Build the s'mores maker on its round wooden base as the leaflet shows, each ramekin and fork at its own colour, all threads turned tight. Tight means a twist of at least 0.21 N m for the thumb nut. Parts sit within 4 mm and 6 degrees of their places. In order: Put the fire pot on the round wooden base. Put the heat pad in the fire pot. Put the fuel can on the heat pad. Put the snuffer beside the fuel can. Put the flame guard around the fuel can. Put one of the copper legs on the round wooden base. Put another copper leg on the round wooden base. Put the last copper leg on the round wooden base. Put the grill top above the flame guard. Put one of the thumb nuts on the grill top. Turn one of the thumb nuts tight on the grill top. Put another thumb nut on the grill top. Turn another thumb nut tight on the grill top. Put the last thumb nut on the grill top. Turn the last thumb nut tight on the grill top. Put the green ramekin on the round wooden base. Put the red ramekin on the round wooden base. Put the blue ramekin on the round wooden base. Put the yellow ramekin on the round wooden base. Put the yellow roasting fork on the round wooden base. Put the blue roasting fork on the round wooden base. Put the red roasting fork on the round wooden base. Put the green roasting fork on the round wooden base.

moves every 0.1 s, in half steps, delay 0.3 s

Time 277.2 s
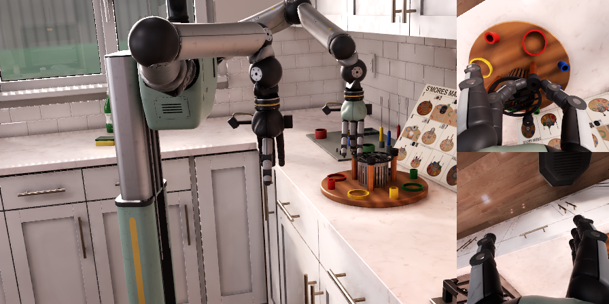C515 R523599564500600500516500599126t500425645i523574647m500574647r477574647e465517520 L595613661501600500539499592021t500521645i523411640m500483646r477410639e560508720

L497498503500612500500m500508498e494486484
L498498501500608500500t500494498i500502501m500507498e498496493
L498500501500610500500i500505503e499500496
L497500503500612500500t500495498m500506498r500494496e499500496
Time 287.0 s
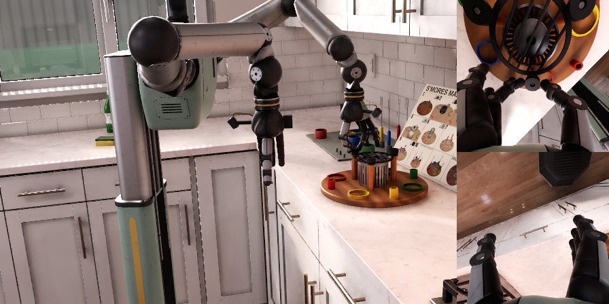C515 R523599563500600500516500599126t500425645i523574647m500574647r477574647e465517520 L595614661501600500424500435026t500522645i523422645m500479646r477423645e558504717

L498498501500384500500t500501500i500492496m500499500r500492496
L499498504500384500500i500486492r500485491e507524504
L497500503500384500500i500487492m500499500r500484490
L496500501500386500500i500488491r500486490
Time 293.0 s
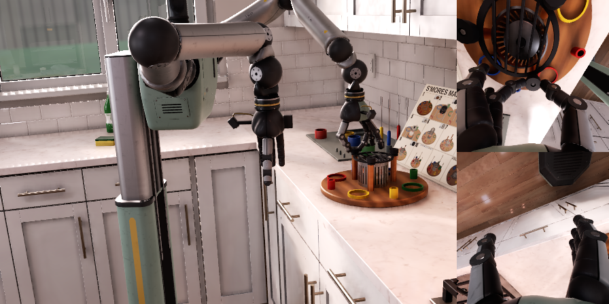C515 R523599563500600500516500599126t500425645i523574647m500574647r477574647e465517520 L596614661501600500403501475021t500521644i523422645m500482646r477423645e553496709

L497498503498494500500t500496499m500506498
L497498503498482500500t500499500m500501500e513516516
L497500503500446500500t500501500m500499500e527540534
L497500503500408500500e536560546
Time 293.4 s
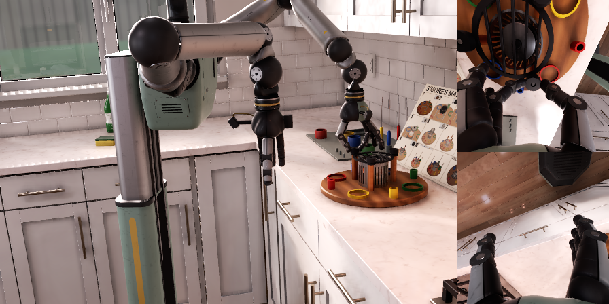C515 R523599563500600500516500599126t500425645i523574647m500574647r477574647e465517520 L596614661501600501402501481021t500521644i523422645m500482646r477423645e552495708

L499498504500392500500t500501500m500500499
L499498504500388500500t500502500m500500499
L498498501500390500500t500503500i500498499m500498500r500498499
L496498501500390500500
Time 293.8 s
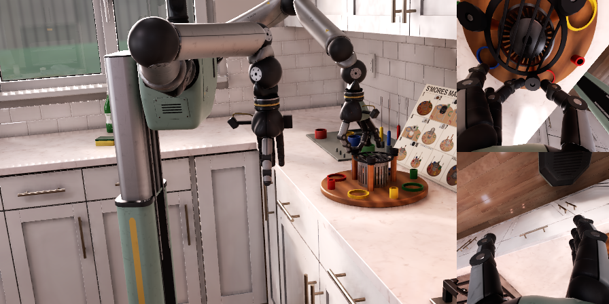C515 R523599563500600500516500599126t500425645i523574647m500574647r477574647e465517520 L595614661501600500417501444025t500522644i523422645m500479647r477423645e557503716

L498500501500388500500i500492496m500497501r500492496
L497500503498388500500t500499500i500490495m500498500r500490495
L497500503500390498500t500499500i500487493r500489494
L497498503500388498500t500500501i500486491r500489493e506518501
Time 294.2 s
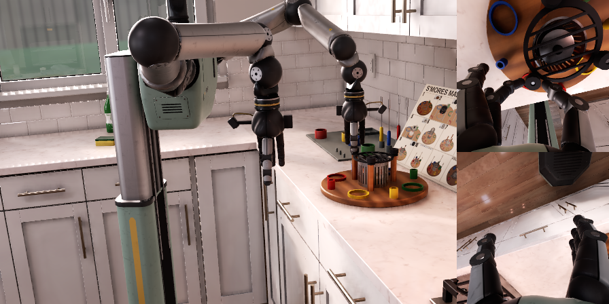C515 R523599563500600500516500599126t500425645i523574647m500574647r477574647e465517520 L595614661501600500488500401029t500525644i523421644m500478646r477422644e560510720

L496498499500390500500t500501500i500489492r500489493
L496498499500388500500i500491493r500491494
L498500501500390500500r500493495e502510499
L500498502498390500500i500496497r500495496e499496496
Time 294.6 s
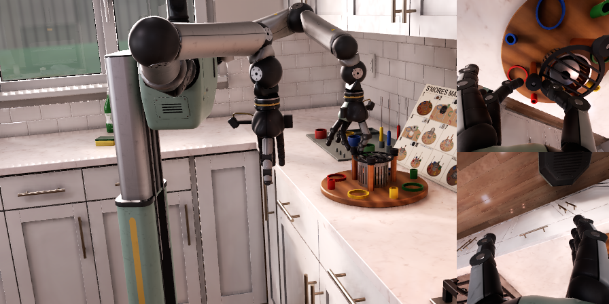C515 R523599564500600500516500599126t500425645i523574647m500574647r477574647e465517520 L595614662501600500566500425030t500525645i523408637m500477646r477410638e562515723

L498498501500390500500e500498494
L497498503500390500500i500499499r500498498e501504494
L500498502500390500500r500499499e501504496
L500498502500388500500e500498494
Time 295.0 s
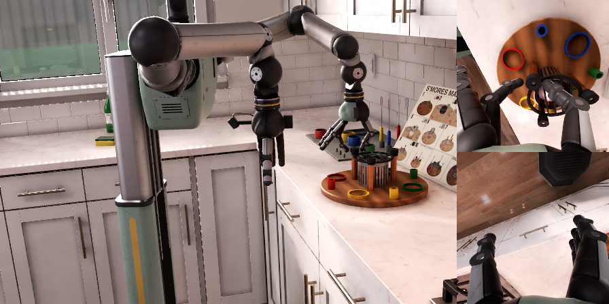C515 R523599563500600500516500599126t500425645i523574647m500574647r477574647e465517520 L595614661501600500600499501031t500526645i523399630m500476646r477400631e563518724

L498498501500390498500e500498494
L498498501500388498500e501502496
L500500502498390500500e500502498
L500498502498388500500e500502498
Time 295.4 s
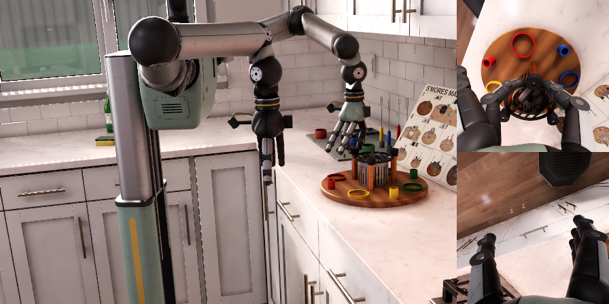C515 R523599563500600500516500599126t500425645i523574647m500574647r477574647e465517520 L595614661500600500566499575031t500526645i523398629m500476646r477398630e563518723

L499498504500388500500e500504498
L499498504500390500500e500502498
L497498503498390500500e500502498
L497498503498396500500e500500498
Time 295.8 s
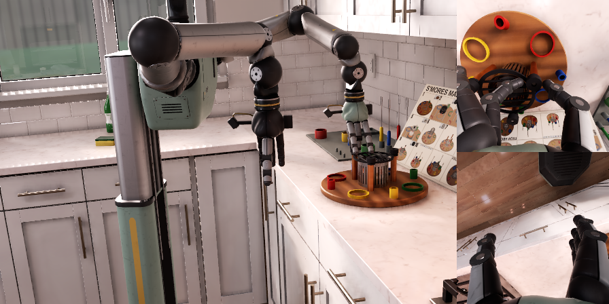C515 R523599563500600500516500599126t500425645i523574647m500574647r477574647e465517520 L595614661501600500486500599031t500526645i523398629m500476646r477398629e563518723

L497500503500436500500
L500498502500476500500
hold
hold
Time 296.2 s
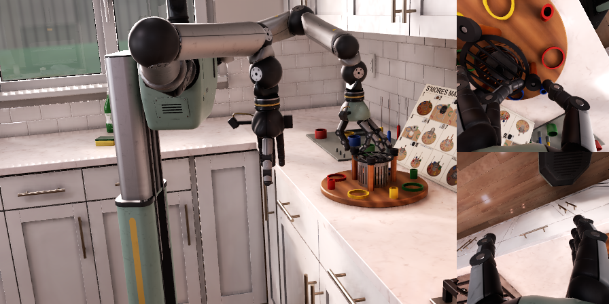C515 R523599563500600500516500599126t500425645i523574647m500574647r477574647e465517520 L595614661501600500418501558031t500526645i523398629m500476646r477398629e563518723

L497498503500504500500t500499500m500501500
L497498503500506500500t500496500m500504500
L497500503500512500500
L498500501500524500500t500496500m500504500
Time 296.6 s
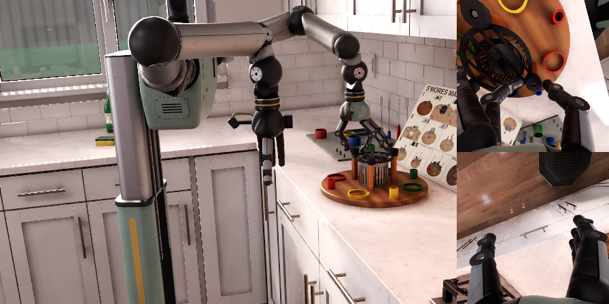C515 R523599563500600500516500599126t500425645i523574647m500574647r477574647e465517520 L596614661501600500412500548031t500526645i523398629m500476646r477398629e563518723

L498498501500558500500t500496500m500504500
L498498501500592500500t500501500m500504500e493476488
L498498501500608500500t500495499m500508498
L497498503500608500500t500484494i500505504m500523490r500504504
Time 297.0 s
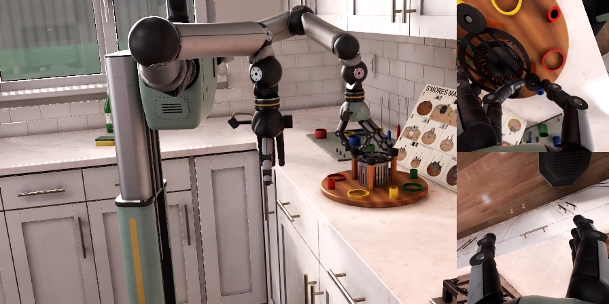C515 R523599563500600500516500599126t500425645i523574647m500574647r477574647e465517520 L595614661500600500418500558025t500523645i523398629m500480646r477398629e563517723

L497500503500608500500t500474488i500506505m500535480r500506505e491474487
L497498503500612500500t500473487i500506505m500537478r500506505
L497496503500612500500t500473488i500506505r500506505
L498496501500608502500i500506505r500506505e496490491
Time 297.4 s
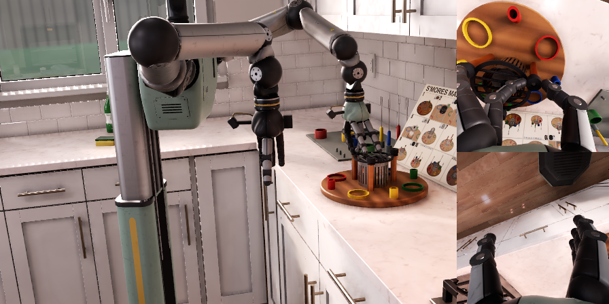C515 R523599563500600500516500599126t500425645i523574647m500574647r477574647e465517520 L595614661501600501480499598022t500522645i523399630m500482646r477398630e561512721

L498496501500608500500i500507505m500537479r500507505e500498494
L498496501500610500500i500507504e499498496
L498496501500608500500t500474488i500507504e500502498
L498496501500610500500i500507504m500536479r500504502
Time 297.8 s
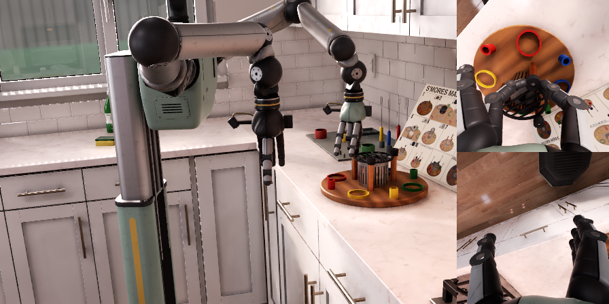C515 R523599563500600500516500599126t500425645i523574647m500574647r477574647e465517520 L595614661501600501559499580020t500520644i523406636m500483646r477405636e560508719

L498496501500612500500t500475488i500507504r500504503e500500498
L498496501500610500500i500506503m500536480r500505503e502506500
L498496501500610500500e500502498
L496496501500602500500i500503501r500500499e500502498
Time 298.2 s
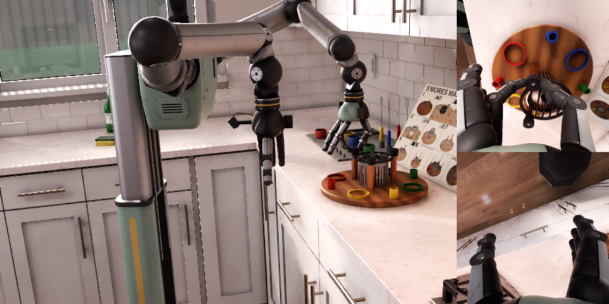C515 R523599564500600500516500599126t500425645i523574647m500574647r477574647e465517520 L595614661501600500599499510020t500520644i523414641m500483646r477412640e559507718

L496496501500564500500i500503501r500500499
L495496503500522500500r500502501
Lt500475489r500505502
hold
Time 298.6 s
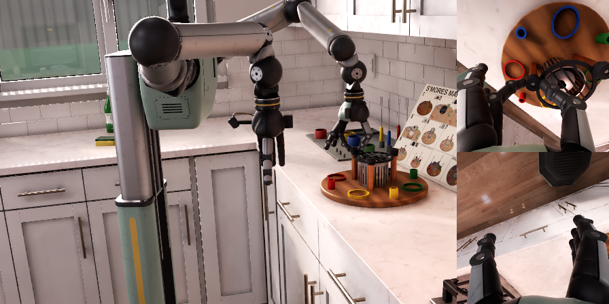C515 R523599563500600500516500599126t500425645i523574647m500574647r477574647e465517520 L595614662501600501576500435020t500520644i523420644m500483646r477416643e559507719

hold
L497496503500546500500r500502501
L497496503500594500500e499498496
L498496501500612500500t500477490m500533483r500502501e505512503
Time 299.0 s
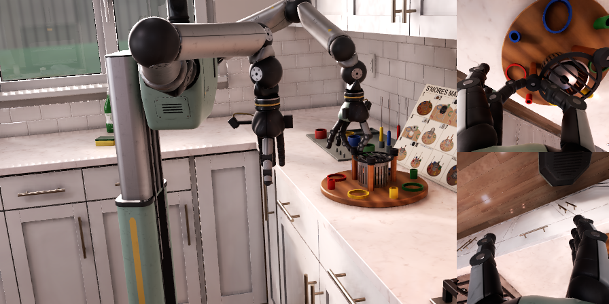C515 R523599563500600500516500599126t500425645i523574647m500574647r477574647e465517520 L595614662501600501569500428020t500520644i523423645m500483646r477420644e559507719

L497496503500606502500m500534482
L497496503500564502500t500475489m500536480
L497496503500522500500
Lt500476489
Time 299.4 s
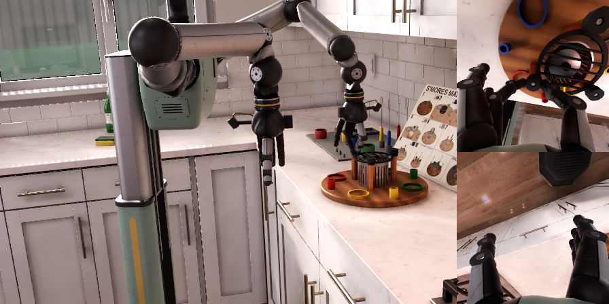C515 R523599563500600500516500599126t500425645i523574647m500574647r477574647e465517520 L596614661501600501520500402020t500520644i523423645m500483646r477422645e559507719

hold
hold
L497496503500528500500m500535481e505512505
L497496503500554500500
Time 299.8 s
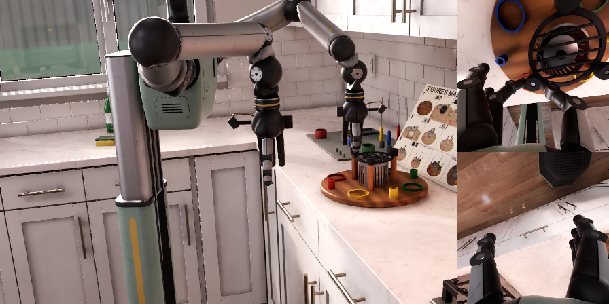C515 R523599563500600500516500599126t500425645i523574647m500574647r477574647e465517520 L596614661501600501491501400020t500520644i523423645m500483646r477423645e559506718

L497496503500562500500e502504500
L495496503500562500500e503508503
L493498504500540502500
hold
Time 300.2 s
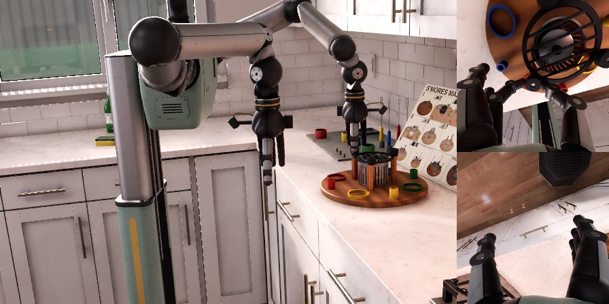C515 R523599563500600500516500599126t500425645i523574647m500574647r477574647e465517520 L596614661501600500467501406020t500521644i523423645m500483646r477423645e559507719

Lt500477490m500532482
hold
hold
L490496508500514500500t500478490m500531483
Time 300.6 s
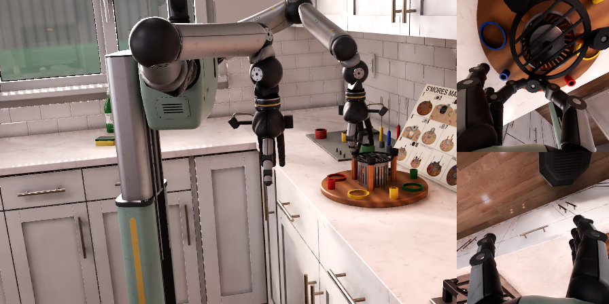C515 R523599563500600500516500599126t500425645i523574647m500574647r477574647e465517520 L596614661501600500446501416019t500520644i523423645m500484646r477423645e560508719

L490496508500526500500
L492498508500520500500
hold
hold
hold
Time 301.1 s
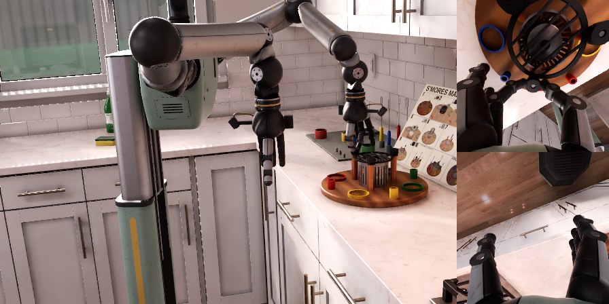C515 R523599563500600500516500599126t500425645i523574647m500574647r477574647e465517520 L596614661501600500439501421019t500521644i523423645m500484646r477423645e559507719

Lt500488496m500517493
Lt500499500m500501500
Lt500501500m500499500
hold
Lt500500499m500500499
Lt500501499
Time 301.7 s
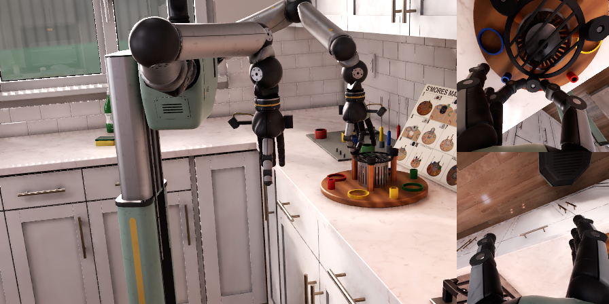C515 R523599563500600500516500599126t500425645i523574647m500574647r477574647e465517520 L596614661502600500436501423021t500521645i523423645m500482646r477423645e559507719

Lt500504500i500498499m500496500r500498499
L498498501t500508500i500488494m500491500r500488493
Li500483491r500486492
Lt500504500i500484490m500495500r500482489
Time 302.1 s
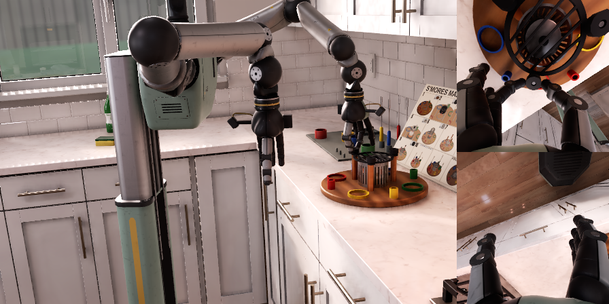C515 R523599564500600500516500599126t500425645i523574647m500574647r477574647e465517520 L596614662501600500436501423025t500523644i523423645m500481646r477423645e559507719

Lt500500501i500487491r500486491
Li500491493m500500501r500489492
Lt500499500i500494495
hold
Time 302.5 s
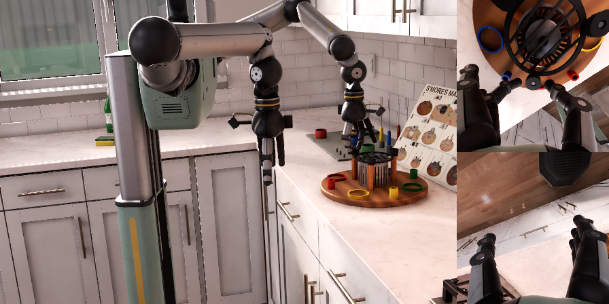C515 R523599563500600500516500599126t500425645i523574647m500574647r477574647e465517520 L595614661501600500436501423039t500530644i523407637m500473646r477409638e559507719

Li500499499
Li500497497r500499499
hold
L490488514500498500500t500503500m500497500
L477470533499492498500t500507500m500493500
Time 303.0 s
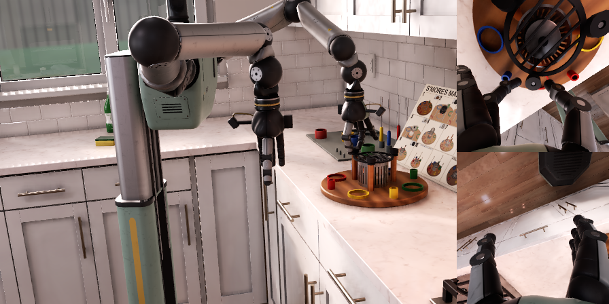C515 R523599563500600500516500599126t500425645i523574647m500574647r477574647e465517520 L596614661501600500436501423038t500529645i523400632m500473647r477398630e559507719

L478462561495484495500t500510500m500490500
L494472587496478493500t500512500m500489499
L516486605496474491500e486512602
L533502614494470490500m500495500e486530604
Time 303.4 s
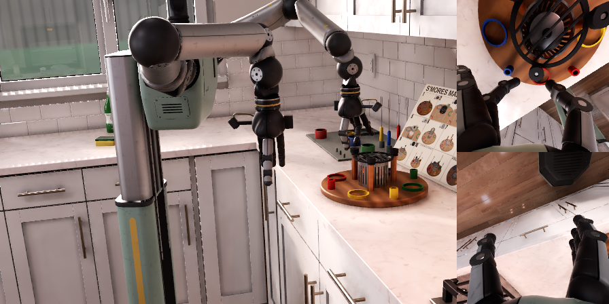C515 R523599563500600501516499599126t500425645i523574647m500574647r477574647e465517520 L593610666503600499439501421046t500532645i523400631m500469647r477398629e558504723

L541516616494468490500e484544601
L544522612497468489500e485546585
L547528613499468489500e481542576
L548532611499468489500e481550567
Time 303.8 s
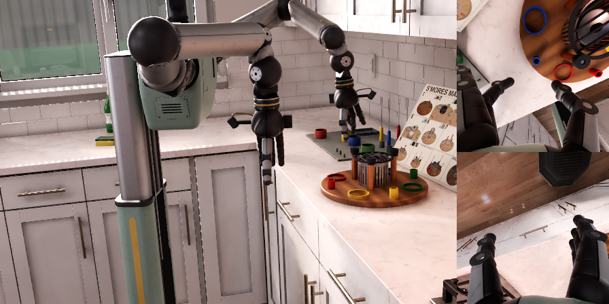C515 R523599564500600500516500599126t500425645i523574647m500574647r477574647e465517520 L598608689510599496457501410064t500542645i523400631m500460646r477398629e554505746

L547536609499468487500
L549540607499468487500
L549538601501472488500e486548538
L546538596501474488500
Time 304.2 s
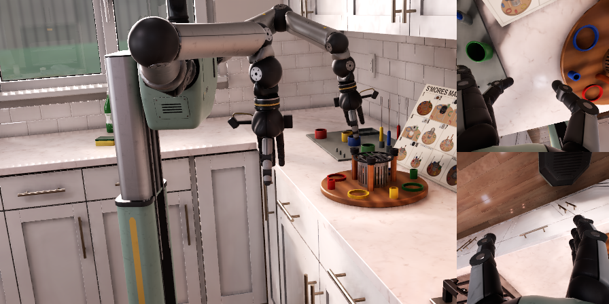C515 R523599564500600500516500599126t500425645i523574647m500574647r477574647e465517520 L609615713519598498481502402066t500542645i523400631m500459647r477398629e550516764

L538534584501476490500
L532526568502480492500e497538514
L520516544501488494500
L507506520
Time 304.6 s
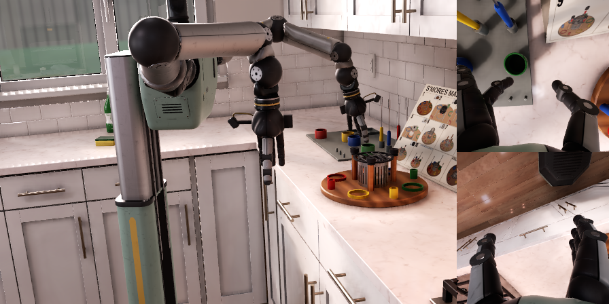C515 R523598564500600500516500599126t500425645i523574647m500574647r477574647e465517520 L620624735527596503502502400066t500543645i523400631m500459647r477398629e546526774

L501498502500498498500
hold
hold
hold
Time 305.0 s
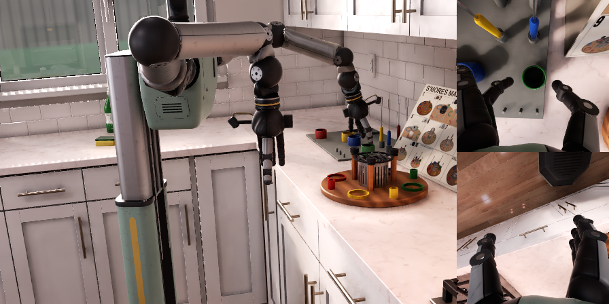C515 R523598564500600500516500599126t500425645i523574647m500574647r477574647e465517520 L624627744529596505510502401066t500543645i523400631m500459647r477398629e545531777

hold
L499498498
hold
hold
hold
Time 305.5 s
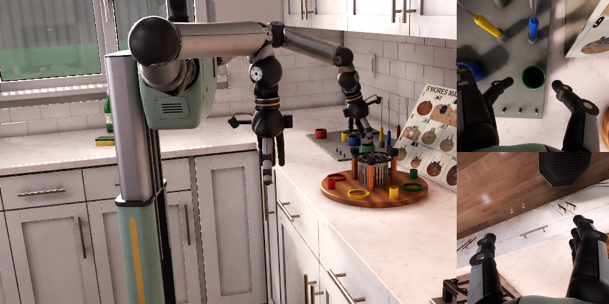C515 R523598564500600500516500599126t500425645i523574647m500574647r477574647e465517520 L624627743529595505511502401066t500543645i523400631m500459647r477398629e545531776

L500516500
L504532501
L503538503
L501532502
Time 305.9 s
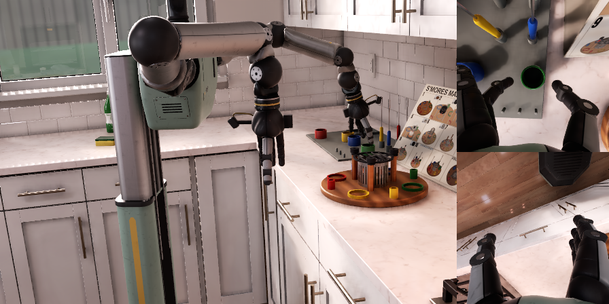C515 R523598564500600500516500599126t500425645i523574647m500574647r477574647e465517520 L624627743529595505511502401066t500543645i523400631m500459647r477398629e545531776

L498520500
hold
hold
hold
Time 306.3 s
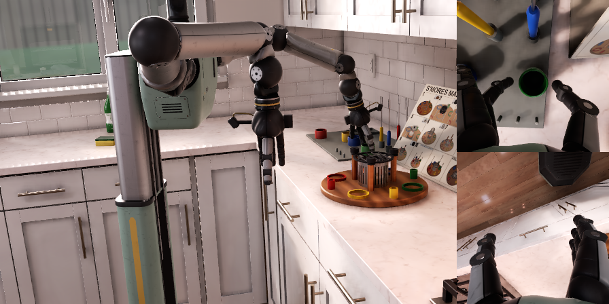C515 R523599564500600500516500599126t500425645i523574647m500574647r477574647e465517520 L625635743529596506510503401066t500543645i523400631m500459647r477398629e547534774

L498498501
hold
L498498501
hold
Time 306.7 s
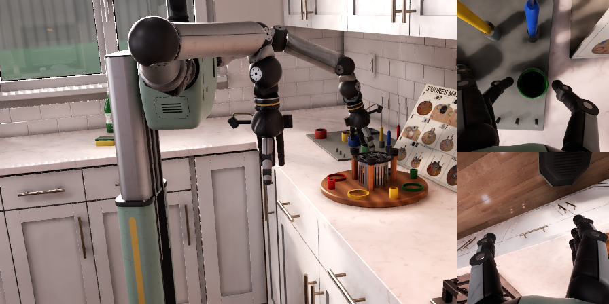C515 R523598564500600500516500599126t500425645i523574647m500574647r477574647e465517520 L625636743529595505510502401066t500543645i523400631m500459647r477398629e547535774

hold
L498498501t500496500i500498498m500503500
Lt500493500m500507500
Lt500490500m500510500
Lt500488500m500511500
Lt500498500m500503499
Lt500493499i500499499m500511498r500503503
Lt500488497i500502501m500520494r500506505
